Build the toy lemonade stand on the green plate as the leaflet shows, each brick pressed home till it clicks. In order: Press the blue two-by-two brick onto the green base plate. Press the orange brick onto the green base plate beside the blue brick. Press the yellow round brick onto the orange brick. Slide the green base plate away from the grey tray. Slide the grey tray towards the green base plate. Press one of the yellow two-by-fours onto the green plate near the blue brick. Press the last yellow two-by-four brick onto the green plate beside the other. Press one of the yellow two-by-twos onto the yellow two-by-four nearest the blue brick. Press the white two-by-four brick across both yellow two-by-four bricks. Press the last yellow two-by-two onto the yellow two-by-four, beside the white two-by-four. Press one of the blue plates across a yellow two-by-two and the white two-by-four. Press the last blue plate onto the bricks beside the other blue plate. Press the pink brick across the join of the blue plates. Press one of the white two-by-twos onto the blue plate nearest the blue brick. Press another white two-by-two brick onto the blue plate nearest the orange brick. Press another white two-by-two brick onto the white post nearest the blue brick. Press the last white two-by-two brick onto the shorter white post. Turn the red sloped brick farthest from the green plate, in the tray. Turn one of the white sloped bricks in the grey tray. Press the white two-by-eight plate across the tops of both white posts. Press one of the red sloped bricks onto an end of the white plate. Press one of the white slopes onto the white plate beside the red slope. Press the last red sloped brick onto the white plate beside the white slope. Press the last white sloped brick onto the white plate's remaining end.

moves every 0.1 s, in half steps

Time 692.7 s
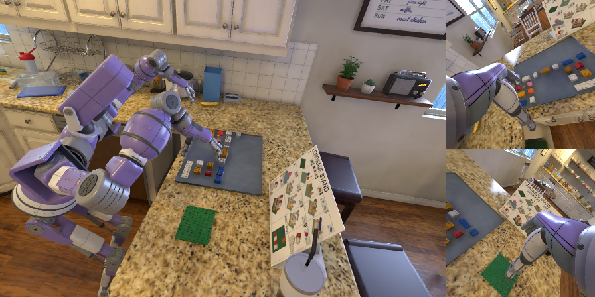C536 R490625413500600500600500509096t515488623i521606624m504606625r487607622e435614353 L455629531500600500400500491096t515512623i521394624m504394625r487393622e382625565

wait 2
Li501500500r500511501
Li502500500m501500500r500542494
Li502500500m502500500r502564467
Lr503552448
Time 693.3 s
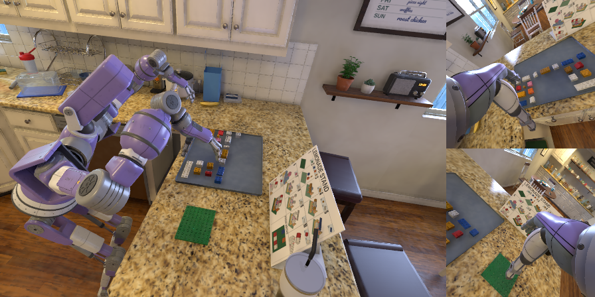C536 R490625413500600500600500509096t515488623i521606624m504606625r487607622e435614353 L455629531500600500400500491096t515512623i523395624m505394625r488436614e382625565

Lr503524455
Lr501503476
Lr500500492
Lr500500496
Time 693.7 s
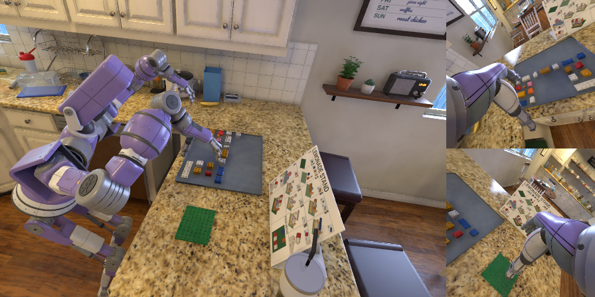C536 R490625413500600500600500509096t515488623i521606624m504606625r487607622e435614353 L455629531500600500400500491096t515512623i523394624m506394625r490460568e382625565

R500508500e506512503 L500508500r500500498e511516500
R503524500e514536506 L503522500e527544498
R503540500e518556507 L503540500e537568497
R503548500e517564506 L501546501e540578497
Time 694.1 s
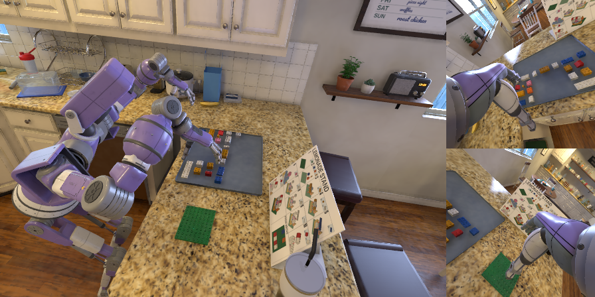C536 R491631413500600500600500509096t515488623i521606624m504606625r487607622e437622353 L455634531500600500400500491096t515512623i523394624m506394625r490460566e387634565

R500544500e514558506 L500544500e540576494
R497532500e513548507 L499534499e540566491
R497518500e510532507 L497520500e538550487
Re504510504 Le527526490
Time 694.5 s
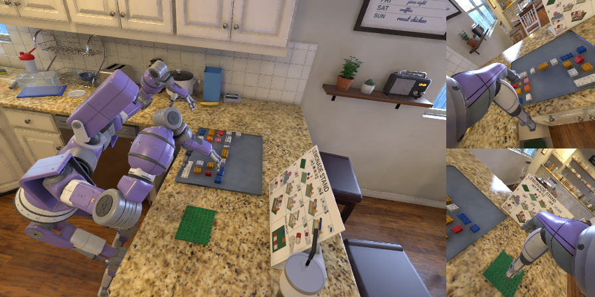C536 R491638413500600500600500509096t515488623i521606624m504606625r487607622e440632354 L455641531500600500400500490096t515512623i523394624m506394625r490460566e395649564

hold
hold
hold
B499502492
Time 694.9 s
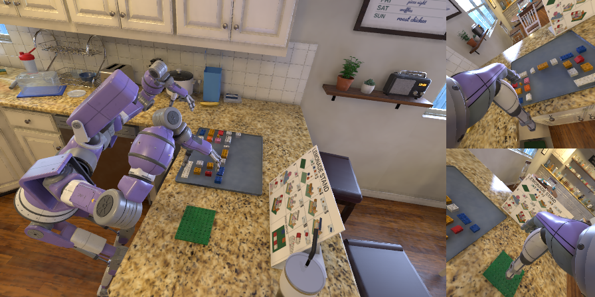C536 R491638413500600500600500509096t515488623i521606624m504606625r487607622e440632354 L455641532500600500400500490096t515512623i523394624m506394625r490460566e396650563

B498507477
R497500500 B497512460
B497516447
B496518439
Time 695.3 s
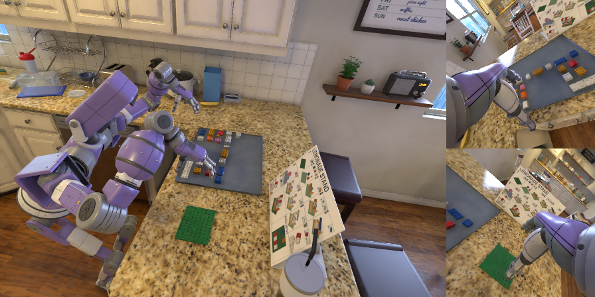C536 R485638403500600500600500499096t515488623i521606624m504606625r487607622e429632350 L462641524500600500400500501096t515512623i523394624m506394625r490460566e408650562

B496519433
B496519435
B496517440
R501500501 B496514452
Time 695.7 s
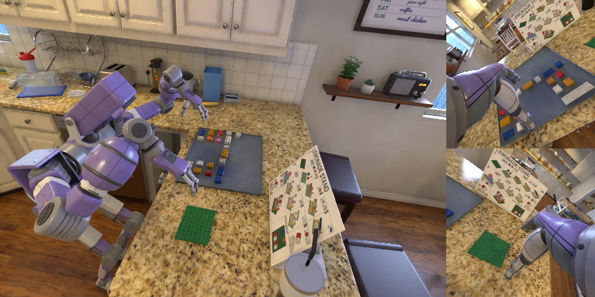C536 R473638385500600500598500479096t515488623i521606624m504606625r487607622e407632344 L475641509500600500402500521096t515512623i523394624m506394625r490460566e428650557

B497510466
B499505481
hold
L500500497
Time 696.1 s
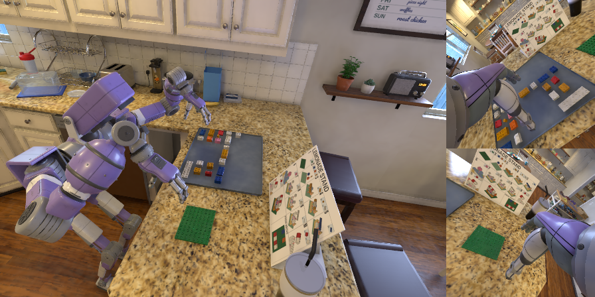C536 R468638380500600500596500472096t515488623i521606624m504606625r487607622e399632343 L478641503500600500404500528096t515512623i523394624m506394625r490460566e435650554

hold
hold
hold
hold
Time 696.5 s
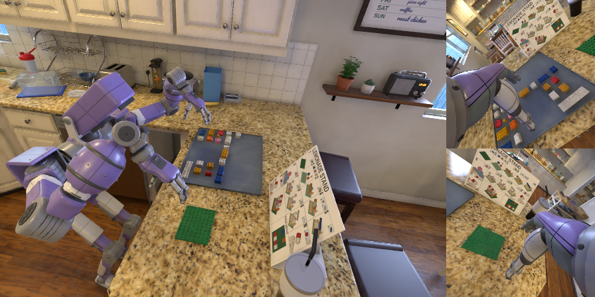C536 R468638380500600500596500473096t515488623i521606624m504606625r487607622e400632343 L478641503500600500404500527096t515512623i523394624m506394625r490460566e435650554

R497500497 L501502499i501502501
R480500489e479494487 L507510490t500494501i501509501m500506500e497500500
R463500478e456492473 L514518477500498500500t500489501i500514501m500512500e499496499
R445500465 L522528463500496500500t500489501i500512500m500512500e504490496
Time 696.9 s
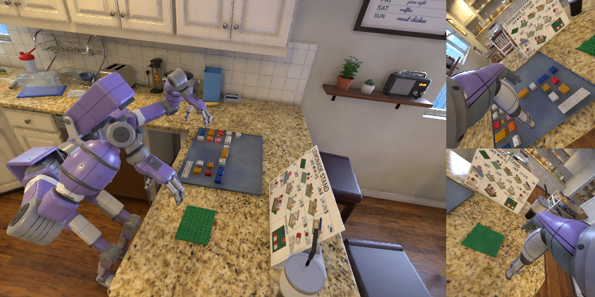C536 R464638378500600500596500473096t515488623i521606624m504606625r487607622e395631341 L479643501500600500404500527090t515507624i524404626m506400625r490460566e435649554

R432500458 L529540450500496500500t500487500i500510500m500512500e513498487
R426500455 L537548443500496500500t500487500i500511500m500512500e525508474
R421500452 L542556435500494500500t500487500i500512500m500512500
R421500452 L544558433499494499500t500487500i500511500m500512500
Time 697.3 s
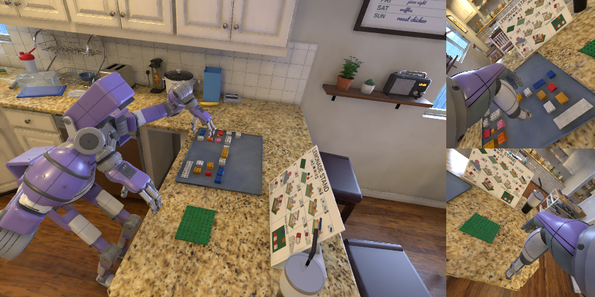C536 R448638368501600500596499472096t515488623i521606624m504606625r487607622e380634332 L487653488499600500403499523059t515491624i524418626m506415625r490460566e440650549

R421500452 L545558432499494499500t500490500i500505500m500511500
R419500451 L545562429500494500500t500497500i500505500m500505500
R422500451 L544558431t500498500m500504500
R428500456 L542556435500496497500t500499500
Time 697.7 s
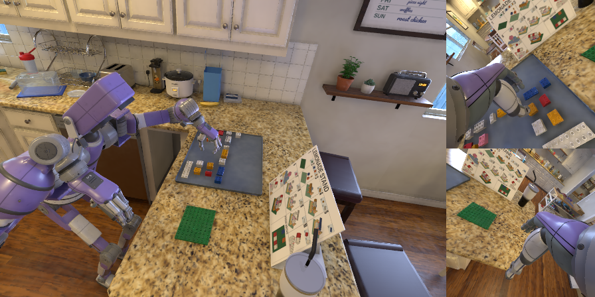C536 R430638357501600500596499472096t515488623i521606624m504606625r487607622e363639328 L497667473499600500402499520043t515483624i524425626m506425625r490460566e448656538

R436500462 L541552439500494497500t501487498i499506499m500507498r500499498
R448500468 L534546446500494500500t500499500i500501500m500501500r500499500
R459500473 L529538453t500501500i500499500m500499500
R477500486 L524530465499498499500r500500501
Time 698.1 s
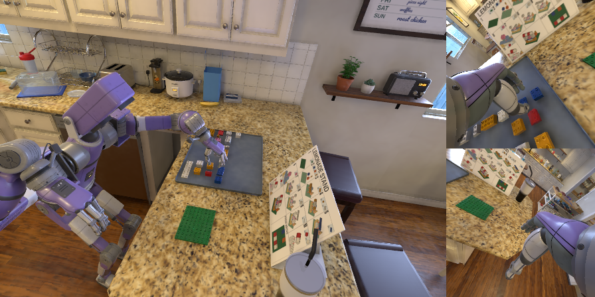C536 R418638350501600500596500473096t515488623i521606624m504606625r487607622e350642327 L505677461499600501401499516036t515479624i523428625m506428625r490459566e453660527

R493500496 L517522474499498499500
L510512487
hold
hold
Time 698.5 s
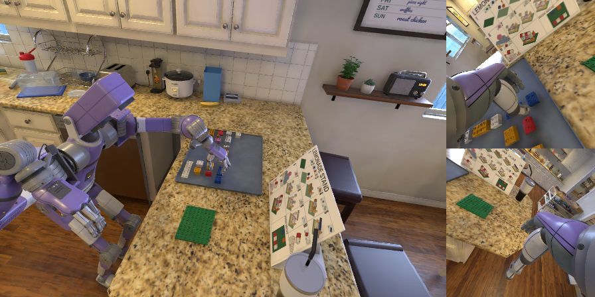C536 R417638349500600500596500473096t515488623i521606624m504606625r487607622e349643327 L507680457499600500401499515039t515481624i524426625m506426625r490459566e454662524

hold
L508516494
L517532489
L513544490501500499500e499514499
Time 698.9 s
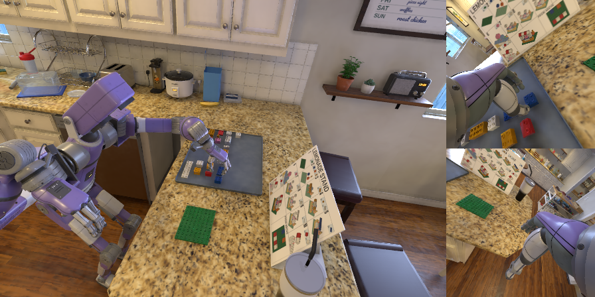C536 R417638350500600500596500472096t515488623i521606624m504606625r487607622e349643327 L508682456500600500401500515039t515481624i524426625m506426625r490459566e454663523

L507548493500502497500
L503540497
L500532500
L500518500
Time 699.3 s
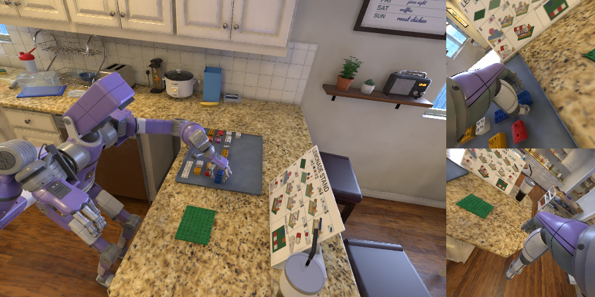C536 R417638350500600500596500472096t515488623i521606624m504606625r487607622e350643327 L510692455501600500401501516039t515481624i524426625m506426625r490459566e453667524

hold
hold
hold
Lt500495500i500505500m500504500
hold
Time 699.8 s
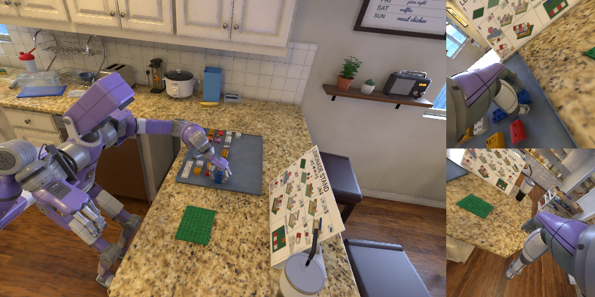C536 R417638350500600500596500472096t515488623i521606624m504606625r487607622e350643327 L510693455501600500401501516035t515479624i524429625m506428625r490459566e453667524

Lt500495500i500505500m500504500
Lt500496500i500505500m500504500
Li500505500m500504500
Lt500501500i500501500m500505500
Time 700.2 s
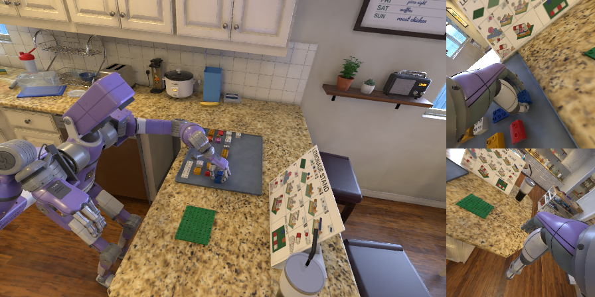C536 R417638349500600500596500472096t515488623i521606624m504606625r487607622e350643327 L510693455501600500401501516029t515476625i524433626m506432625r490459566e453667524

Lt501486497i499506498m500505498r500500499
Lt503471490i498513495m500511495r500500497
Lt504460483i498519493m500516492
Lt504463484r500500497
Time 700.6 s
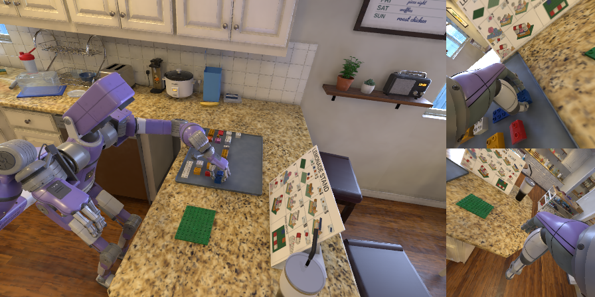C536 R417638349500600500596500472096t515488623i521606624m504606625r487607622e350643327 L510693455501600500401501516025t515473624i524433625m507433625r490459563e453667524

Lt504463484i498520493m499517492r500500497
hold
Lr500500497
hold
Lr500499497
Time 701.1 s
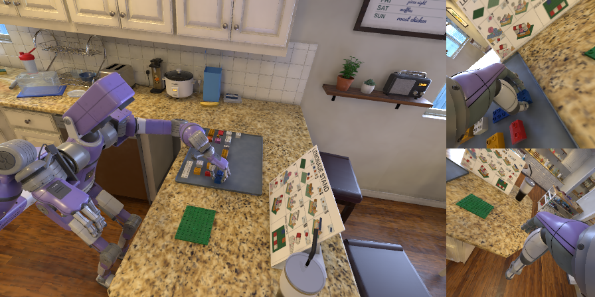C536 R417638349500600500596500472096t515488623i521606624m504606625r487607622e350643327 L510693455501600500401501516025t515473624i525434625m506433625r490459559e453667524

hold
L500492500
L500478500r500499498
L499464493
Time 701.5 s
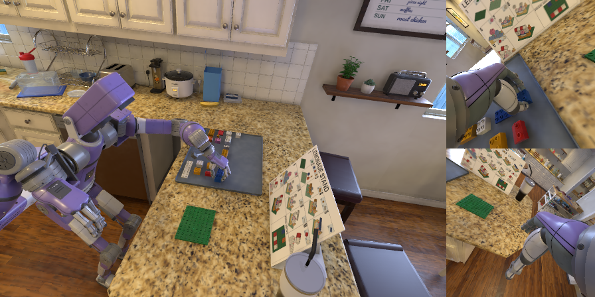C536 R417638350500600500596500472096t515488623i521606624m504606625r487607622e350643327 L510690455501600500401501516025t515473624i525434625m506433625r490458557e453666524

L497452477
L496456453
L491476427
L488496407e519484424
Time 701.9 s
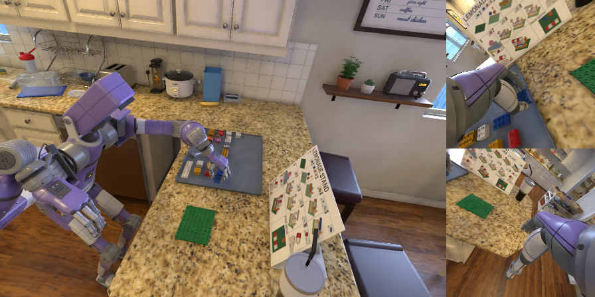C536 R417638350500600500596500472096t515488623i521606624m504606625r487607622e350643327 L508682443500600500401500516025t515473624i525434625m506433625r490457556e457662514

L488506401
L488510401
L488512401
L487512405499500499500
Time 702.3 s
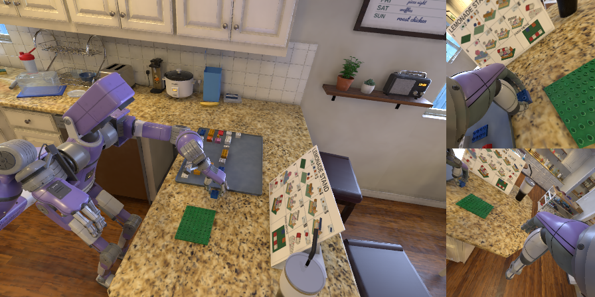C536 R417638349500600500596500472096t515488623i521606624m504606625r487607622e350643327 L506684424500600500401500516025t515473624i525434625m506433625r490457556e459661496

L487512408
L490510419
L491508429
L493508442e488492452
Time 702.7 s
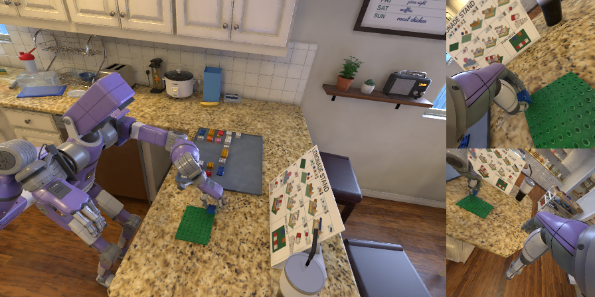C536 R417638349500600500596500472096t515488623i521606624m504606625r487607622e350643327 L503687404500600500401500516025t515473624i525434625m506433625r490457556e457660479

L496508456e490492465
L498506473e493496479
L499502490
L499500499
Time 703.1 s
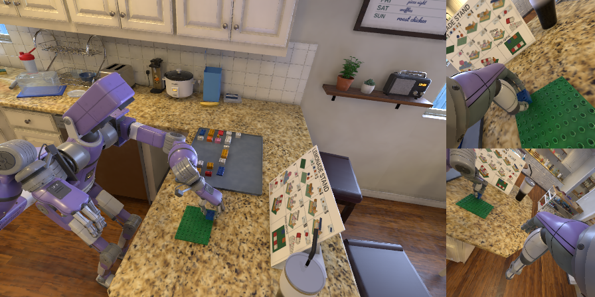C536 R417638349500600500596500472096t515488623i521606624m504606625r487607622e350643327 L503688399501600500401501516025t515473624i525434625m506433625r490457556e455659473

L500500500499500499500t505463484i496520493
hold
hold
L499510501
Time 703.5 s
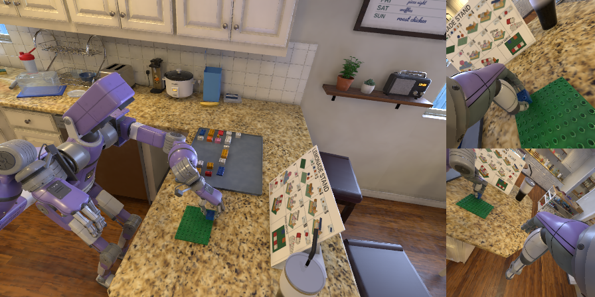C536 R417638349500600500596500472096t515488623i521606624m504606625r487607622e350643327 L503688399501600499401501516025t516473624i523433625m506433624r490457556e455659473

L496518501499498499500
L496518501
L499514501
L501508501
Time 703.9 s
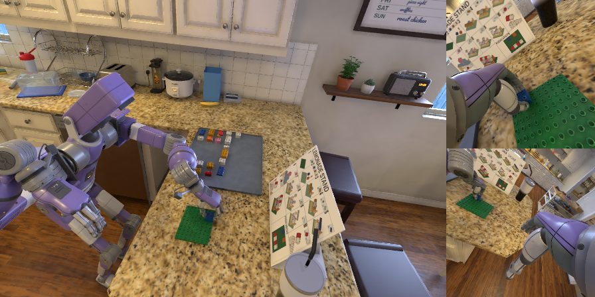C536 R417638349500600500596500472096t515488623i521606624m504606625r487607622e350643327 L502691399502600498401502515025t516473624i523433625m506433624r490457556e456661474

hold
L503506500
L506506500
hold
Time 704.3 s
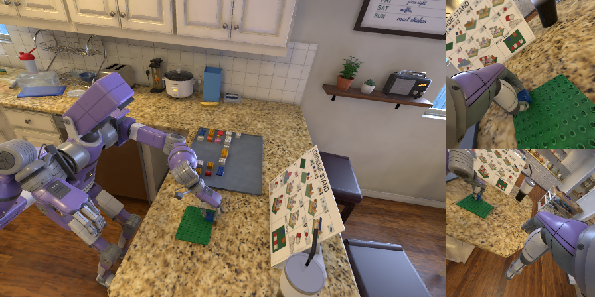C536 R417638350500600500596500472096t515488623i521606624m504606625r487607622e350643327 L503691399502600498401502515025t516474624i523433625m506433624r490457556e455661474

L504506501
L501510501
L500516500
L500522500
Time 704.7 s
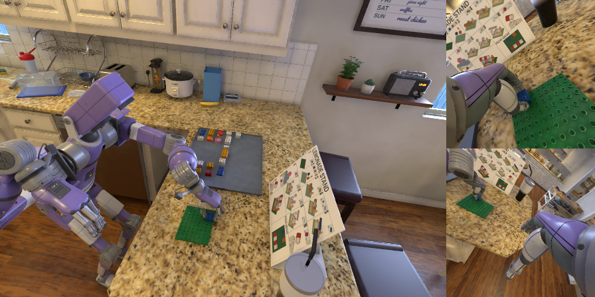C536 R417638350500600500596500472096t515488623i521606624m504606625r487607622e350643327 L503692399502600498401503515025t516474624i523433625m506433624r490457556e455662474

L500524500
L500520500
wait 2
L501512501
L500506500
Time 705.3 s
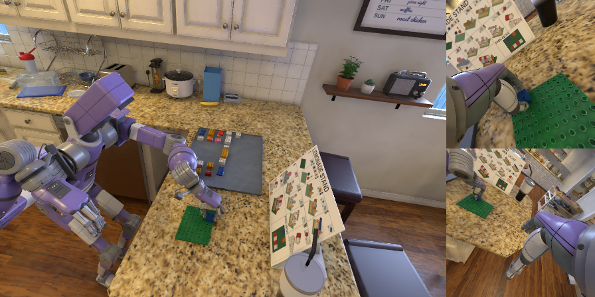C536 R417638350500600500596500472096t515488623i521606624m504606625r487607622e349643327 L503692399502600498401502515025t515473624i523433625m506433624r490457556e455662474

L500506500
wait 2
L503504503500500500500
L504502501
Lt504463484m499517494
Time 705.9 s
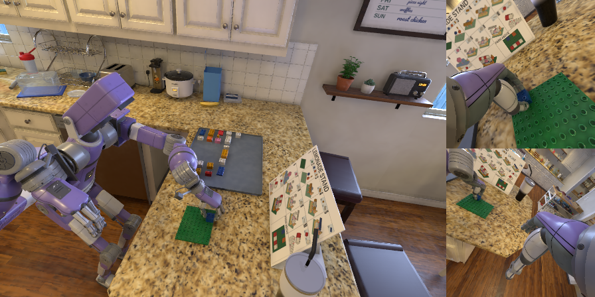C536 R417638349500600500596500472096t515488623i521606624m504606625r487607622e350643327 L503692399502600498401502515025t516473624i523433625m506433624r490457556e455662475

L500504500
L501504501
L503504503
hold
L503506500
hold
L503506503
L504506501
hold
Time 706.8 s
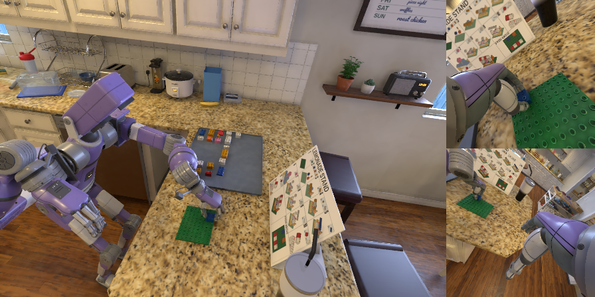C536 R417638350500600500596500472096t515488623i521606624m504606625r487607622e350643327 L503692399502600498401502515025t515473624i523433625m505433625r490457556e455662474

hold
L504508501
L503512503
L501518501
L501524501
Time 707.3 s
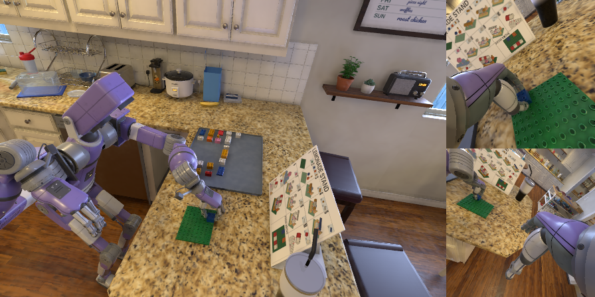C536 R417638350500600500596500472096t515488623i521606624m504606625r487607622e350643327 L504692399503600498401503515025t515473624i523433625m505433625r490457556e455662475

L501530501
hold
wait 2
L501518501t502480494i499510497m500509497
L501510501t500499500i500501500m500501500
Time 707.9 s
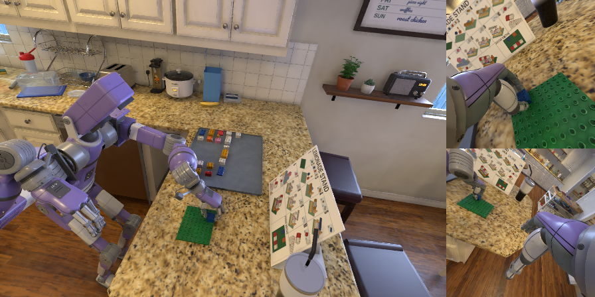C536 R417638350500600500596500472096t515488623i521606624m504606625r487607622e349643327 L504692399503600498401503515025t515473624i523433625m505433625r490457556e455663474

L501506501t500501500i500499500m500499500
L501504501t500501500i500498500m500499500
L499500501t500501500i500498500m500498500
L500494500t500502500i500497500m500497500
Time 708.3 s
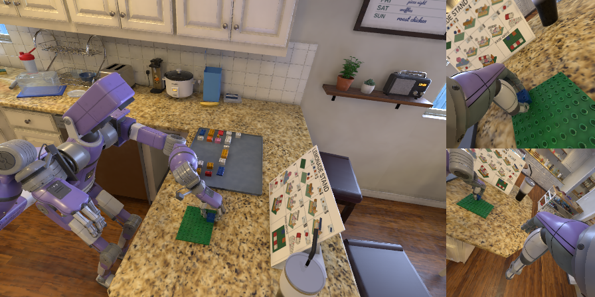C536 R417638349500600500596500472096t515488623i521606624m504606625r487607622e350643327 L504693399502600498401502515030t515476624i523431625m505431625r490457556e455663474

L500482500t500507500i500494500m500493500r500501504
L500472500t500505500i500495500m501495500r500501505
L499462507t500503500i500498500m501498500r500501505e504474507
L499458521m501500500r500501505
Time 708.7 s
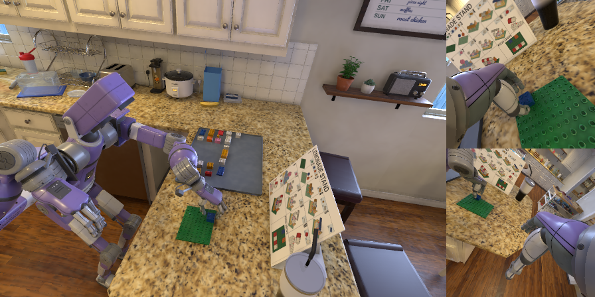C536 R417638349500600500596500472096t515488623i521606624m504606625r487607622e350643327 L504688400502600498401502515041t515481624i523425625m506425625r490458560e456659475

L497462548r500501505
L495474571
L493488589
L492496602500498503500r500500501
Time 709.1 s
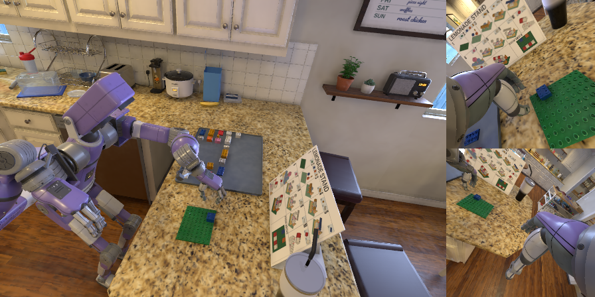C536 R417638349500600500596500473096t515488623i521606624m504606625r487607622e350643327 L503681412503600498401503515040t515481624i523426625m506426625r490460565e459659488

L491500606e502512598
L491500603e495508599
L491500603503500503500
L492500605
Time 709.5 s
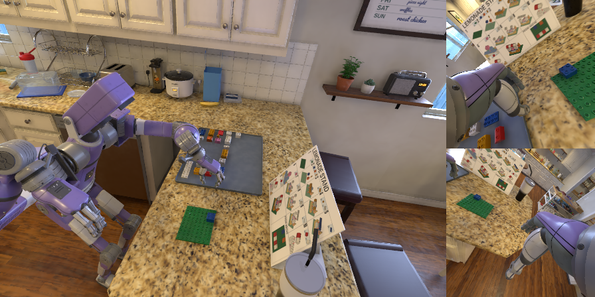C536 R417638350500600500596500473096t515488623i521606624m504606625r487607622e349643327 L501681435502600498401502514040t515481624i523426625m506426625r490460566e458662510

L492500605
L493500603500498503500
L492498605
L491500603e458494588
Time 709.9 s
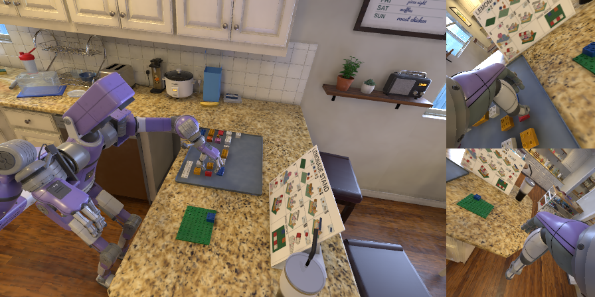C536 R417638350500600500596500473096t515488623i521606624m504606625r487607622e349643327 L499680460501600498401501513040t515481624i523426625m506426625r490460566e451664530

L492500605e451490586
L493498606501498501500e445488584
L492498605
L491498603501500501500
